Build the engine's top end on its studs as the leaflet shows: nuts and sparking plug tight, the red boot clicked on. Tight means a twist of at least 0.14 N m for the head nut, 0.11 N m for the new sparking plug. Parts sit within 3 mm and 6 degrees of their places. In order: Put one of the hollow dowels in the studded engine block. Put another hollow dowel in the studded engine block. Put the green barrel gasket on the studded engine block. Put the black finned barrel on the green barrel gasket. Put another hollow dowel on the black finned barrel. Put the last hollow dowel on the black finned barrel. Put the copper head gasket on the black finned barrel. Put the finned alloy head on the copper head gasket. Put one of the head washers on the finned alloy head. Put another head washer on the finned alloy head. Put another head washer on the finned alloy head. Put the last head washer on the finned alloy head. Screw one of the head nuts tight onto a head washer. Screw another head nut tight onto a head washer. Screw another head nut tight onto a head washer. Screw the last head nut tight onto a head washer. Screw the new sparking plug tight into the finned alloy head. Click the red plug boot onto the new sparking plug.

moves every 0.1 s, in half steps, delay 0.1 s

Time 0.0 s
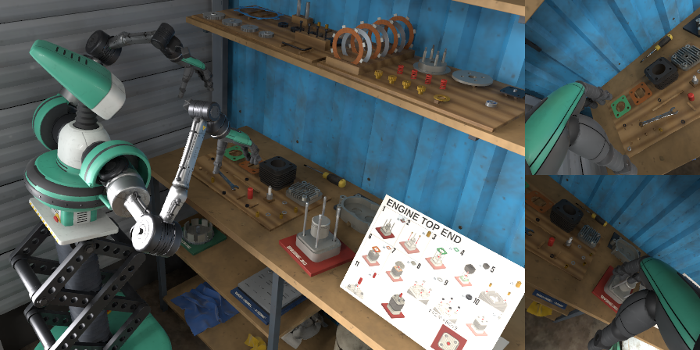C532 R486682557500600501577499564096t515488623i521606624m504606625r487607622l472604602e443698492 L449665643500600500423500436096t515512623i521394624m504394625r487393622l472396602e366643678

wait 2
Li501500500r500511501l500502501
Li502500500m501500500r500542494l502524507
Li502500500m502500500r502563467l506554496
Lr503549448l507560468
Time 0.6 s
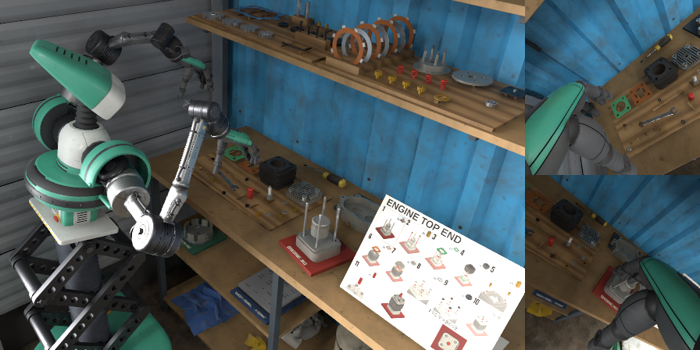C532 R486682557501600501577499564096t515488623i521606624m504606625r487607622l472604602e443698492 L449665643500600500423500436096t515512623i523395624m505394625r487425619l473412608e366643678

Ll504537455
Ll501510466
Ll500500487
Lr500499495l501500495
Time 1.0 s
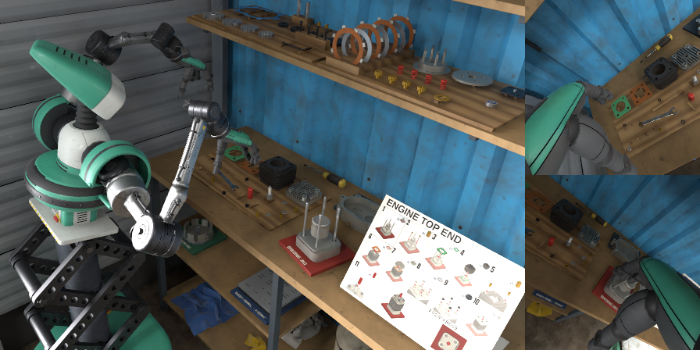C532 R486682557501600501577499564096t515488623i521606624m504606625r487607622l472604602e443698492 L449665643500600500423500436096t515512623i523394624m506394625r490460570l478462563e366643678

R498496499 L498496499l501499497
R498488499e505496504 L498488499l500499497e509502505
R498478499e507488504 L499478498r500500499l500499499e515498506
R498468499e504476501 L497468497e513488504
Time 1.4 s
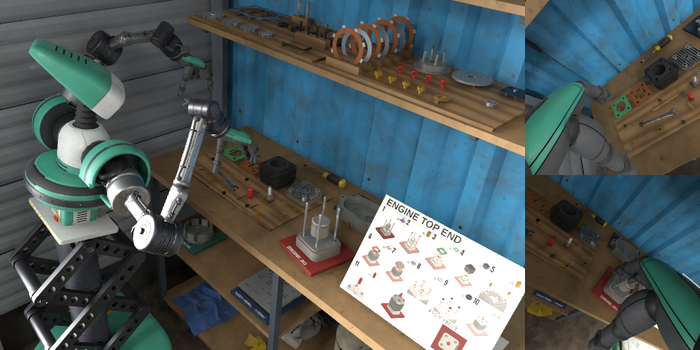C532 R486680557501600501577499564096t515488623i521606624m504606625r487607622l472604602e444698493 L449663643500600500423500436096t515512623i523394624m506394625r490459566l479461560e367643678

R498462499e502466501 L496460499e510480501
R499454498501500498500e504460501 L496452499501500498500e509474498
R498446499e506454502 L498446499e508470494
R498450499e502454501 L500452500e506470493
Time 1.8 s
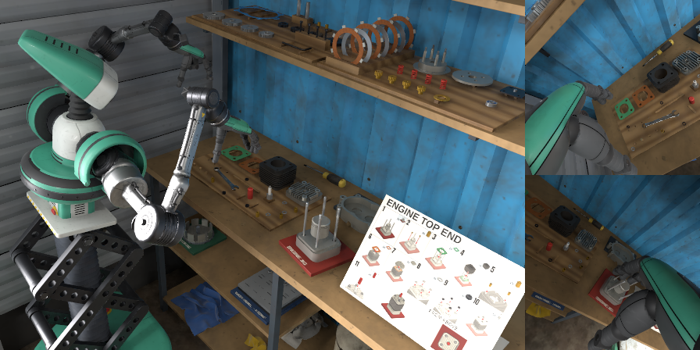C532 R486671557502600501577498564096t515488623i521606624m504606625r487607622l472604602e445691493 L449654642501600500423501436096t515512623i523394624m506394625r490460566l479461560e369639679

R500458500e501458498 L500460500e504470495
R502462501e499458498 L500462500e504470495
R499462502e497460497 L502462501e502470494
R499464502e497462497 L500464500e502470494
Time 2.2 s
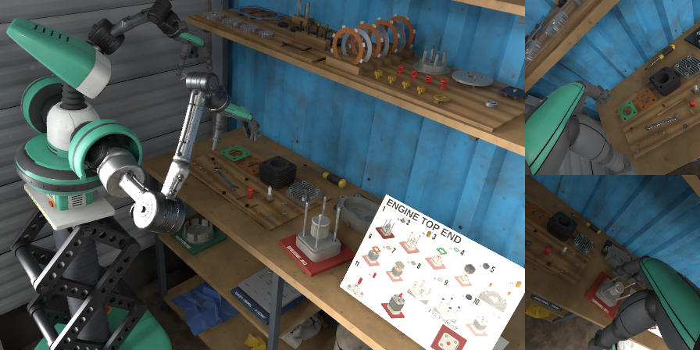C532 R486662557502600501577498564096t515488623i521606624m504606625r487607622l472604602e445682493 L449644642501600500423500436096t515512623i523394624m506394625r490460566l479461560e370633677

R500462500e499462498 L499464502e501470496
R500462500e497460497 L499462502e501470496
R500462500e497460497 L499462502e504470495
R500464500e499460498 L500464500e504470495
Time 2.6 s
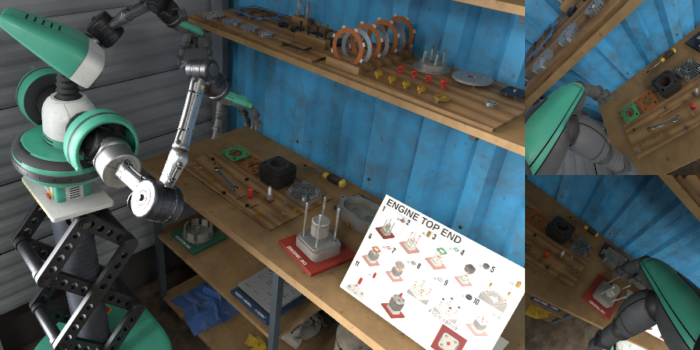C532 R486654557502600501577498564096t515488623i521606624m504606625r487607622l472604602e445673493 L449637642501600500423500436096t515512623i523394624m506394625r490460566l479461560e370626676

R500464500e497462497 L500466500e503470497
R499462502e498460499 L500464500e504468495
R499464502e498462499 L500464500e503468497
R500462500e499458498 L500462500e504466495
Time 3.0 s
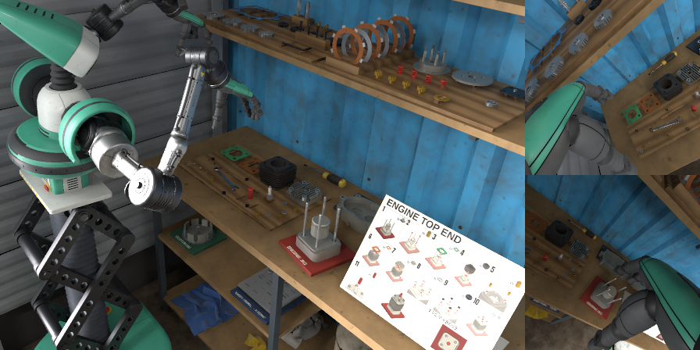C532 R486645557502600501577498564096t515488623i521606624m504606625r487607622l472604602e445663492 L449628642501600500423500436096t515512623i523394624m506394625r490460566l479461560e370619675

R500462500e497458497 L499462502e504468495
R500466500499500502500e498464499 L499466502499500502500e505472497
R501462502e500460500 L502462501e506470495
R501456502e500456500 L502458501e506466495
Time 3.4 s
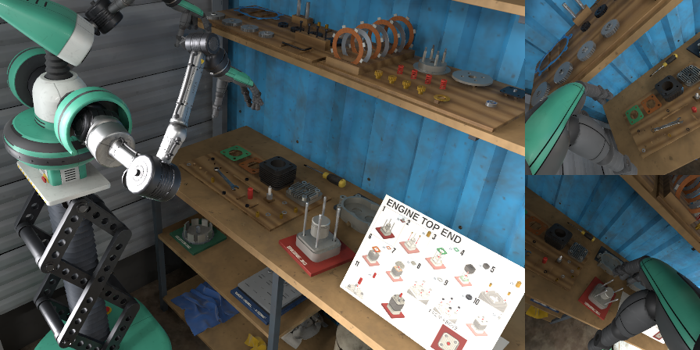C532 R486637557501600501577499564096t515488623i521606624m504606625r487607622l472604602e444654492 L449620642500600500423500436096t515512623i523394624m506394625r490460566l479461560e371612674

R499460502e498460499 L500462500e505468497
R500460500e498460499 L499462502e504470499
R500462500e498462499 L499462502e507470498
R500460500e500462500 L500460500e507470498
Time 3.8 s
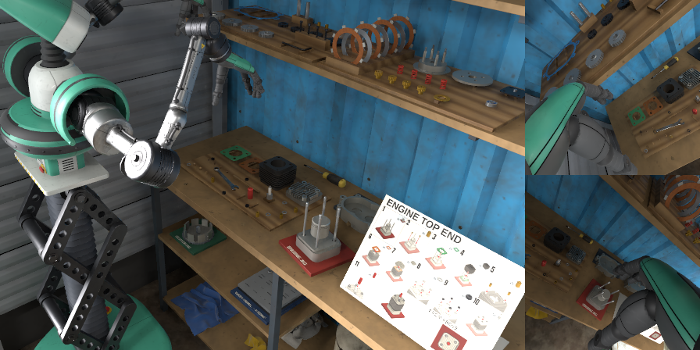C532 R486629557501600500577499564096t515488623i521606624m504606625r487607622l472604602e444647492 L449613642500600499423500436096t515512623i523394624m506394625r490460566l479461560e372607674

R501462502e500462500 L502462501e509472498
R501464502e500464500 L502464501e511474499
R500470500e499472502 L501472502e510478503
R500478500e501482502 L500480500e510488503
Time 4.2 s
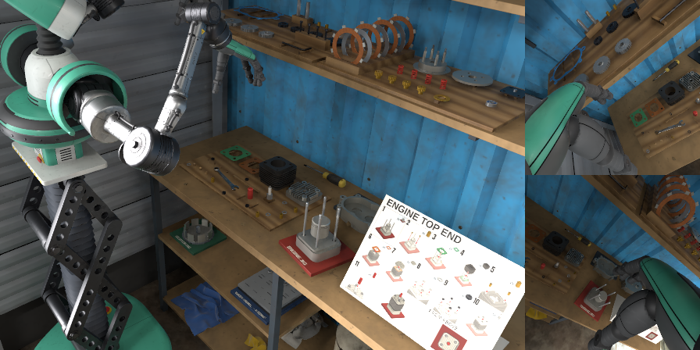C532 R486621557501600500577499564096t515488623i521606624m504606625r487607622l472604602e444638492 L449604643500600499423500436096t515512623i523394624m506394625r490460566l479461560e374600674

R499490502e503492503 L500490500e513500499
R499498502 Le509508498
hold
hold
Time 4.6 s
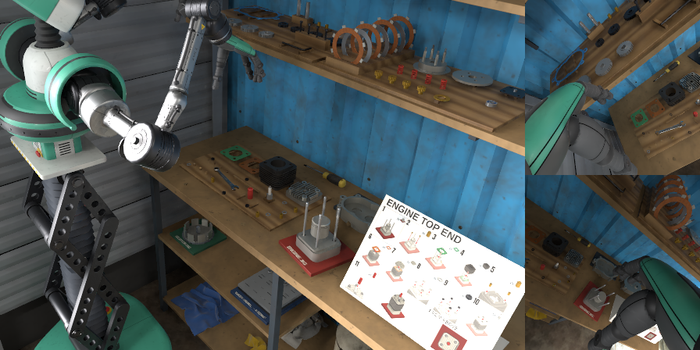C532 R486620557501600500577499564096t515488623i521606624m504606625r487607622l472604602e444637493 L450603643500600499423500436096t515512623i523394624m506394625r490460566l479461560e375600674

hold
hold
B501498498
B503491491
B507481481
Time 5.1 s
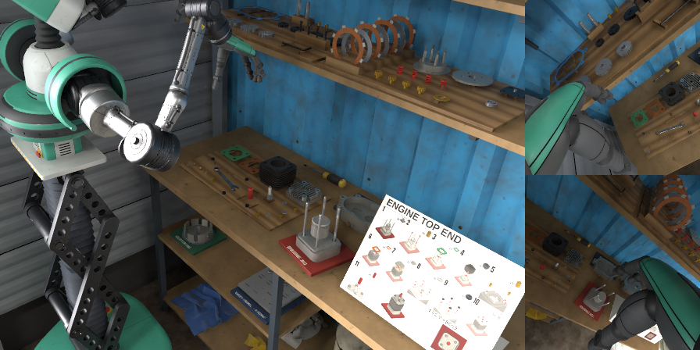C532 R486619557501600500577499564096t515488623i521606624m504606625r487607622l472604602e445637491 L450603642500600499422500437096t515512623i523394624m506394625r490460566l479461560e378601673

B511471470
L516500488501500502500 B514461461
B516452453
B518446446
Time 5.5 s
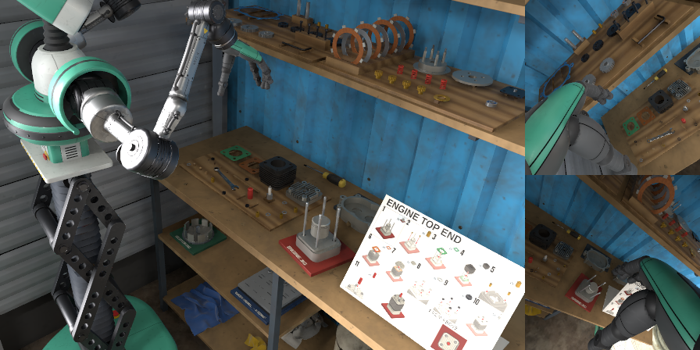C532 R493619542501600500582499557096t515488623i521606624m504606625r487607622l472604602e447637480 L463603630500600499418500443096t515512623i523394624m506394625r490460566l479461560e393601666

B520441440
B520437437
B521435435
B521436435
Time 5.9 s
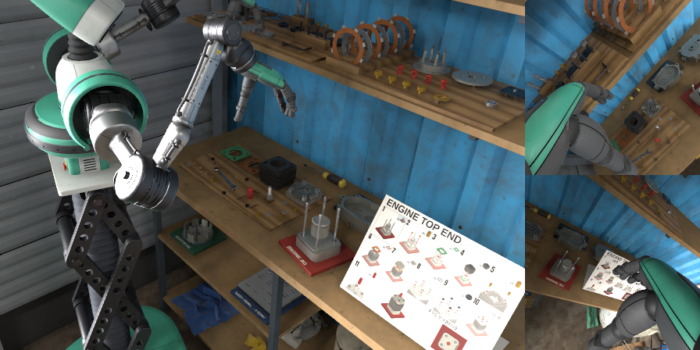C532 R506620499501600500591499540096t515488623i521606624m504606625r487607622l472604602e448637444 L495603591499600499408499460096t515512623i523394624m506394625r490460566l479461560e436600637

L498498496 B521438437
B519441441
B518446446
R492496503500498500500 B516453453
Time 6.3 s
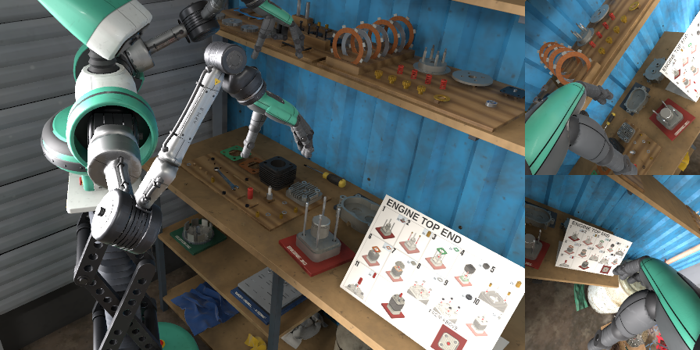C532 R511620458501600500597499523096t515488623i521606624m504606625r487607622l472604602e444637416 L516603550499600500403499477096t515512623i523394624m506394625r490460566l479461560e465600608

B513461461
B510471470
B507481481
B504492491
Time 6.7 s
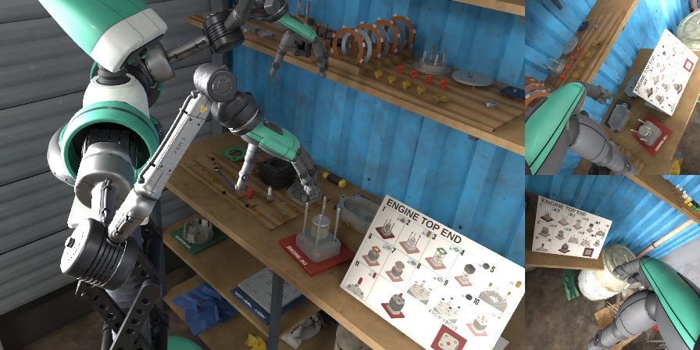C532 R510620435501600501599499515096t515488623i521606624m504606625r487607622l472604602e440637403 L524603526499600500401499487096t515512623i523394624m506394625r490460566l479461560e477600593

hold
L496498514
hold
hold
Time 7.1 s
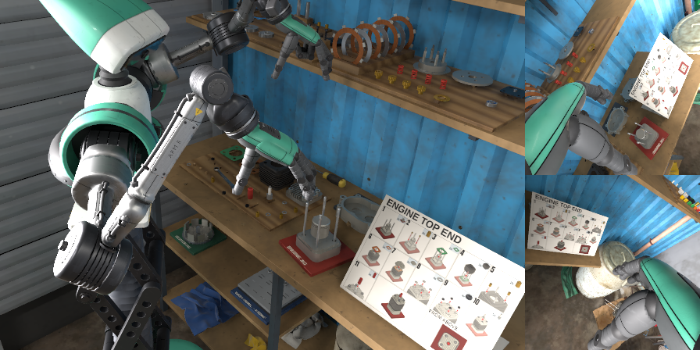C532 R509620433501600500599499513096t515488623i521606624m504606625r487607622l472604602e439637401 L524603525499600500401499488096t515512623i523394624m506394625r490460566l479461560e479600591

hold
hold
hold
hold
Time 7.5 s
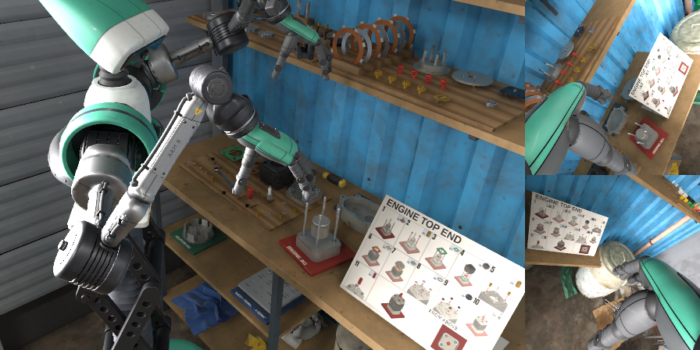C532 R509620432501600500599499513096t515488623i521606624m504606625r487607622l472604602e439637401 L525603524499600500401499488096t515512623i523394624m506394625r490460566l479461560e479600591

hold
hold
E506501
E526504
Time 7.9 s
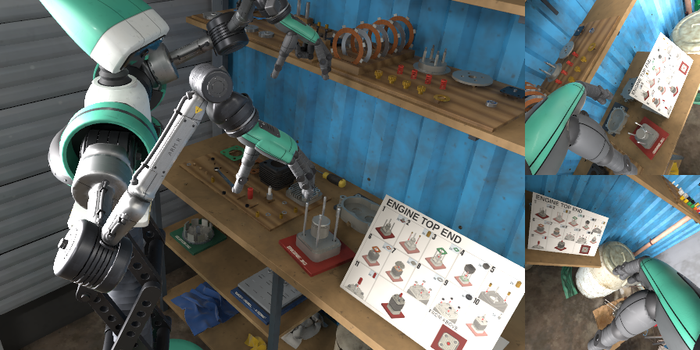C532 R509620433501600500599499513096t515488623i521606624m504606625r487607622l472604602e439637401 L524603525499600500401499488096t515512623i523394624m506394625r490460566l479461560e479600591

E557510
E591516
E621521
E640524
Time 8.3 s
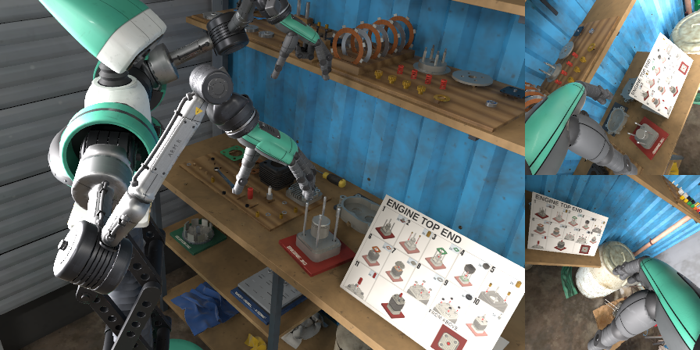C532 R509620433501600500599499513096t515488623i521606624m504606625r487607622l472604602e439637401 L524603524499600500401499488096t515512623i523394624m506394625r490460566l479461560e479600591

E646524
E638523
E618520
E586515
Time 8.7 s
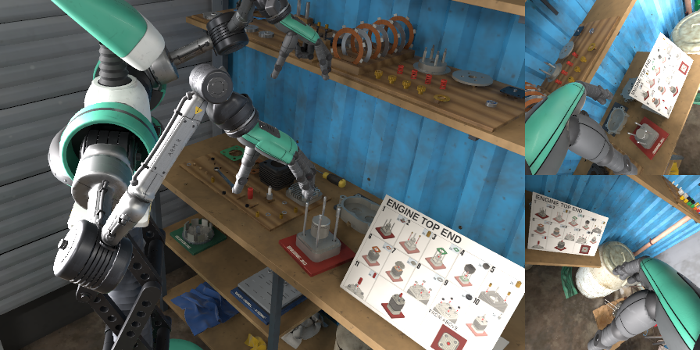C532 R509620433501600500599499513096t515488623i521606624m504606625r487607622l472604602e439637401 L524603524499600500401499488096t515512623i523394624m506394625r490460566l479461560e479600591

hold
hold
hold
hold
